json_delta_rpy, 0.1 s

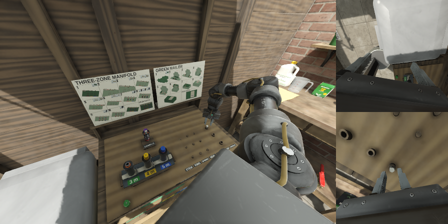R 373 -691 76, 0 0 -100, 83 56 0, 31. L 440 354 346, 0 0 -100, 80 -60 0, 110. Base. Camera 114 -56 694, 58 -51 -64, -66 -75 0

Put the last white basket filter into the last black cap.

{"right": {"position": {"x": -0.1, "y": 0.0, "z": -8.1}}}
